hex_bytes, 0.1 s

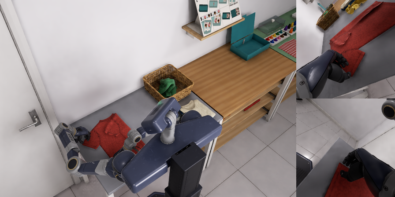R -164 1553 882, 0 100 -1, -79 0 -62, 22, tips 15 28 124, 21 65 125, 4 65 125, -12 66 122, -28 68 109. L -430 1553 1077, 0 100 0, -76 0 -65, 22, tips 14 -28 125, 21 -65 126, 4 -66 125, -13 -66 122, -28 -68 109. Base. Camera 2389, 0 73 69, 100 0 0

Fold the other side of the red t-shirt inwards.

7FD80081E80B7F6800C5E8008008008008008008008008008008008008008008007F67FB819800800800C45800800800800800800800800800800800800800800800800800800
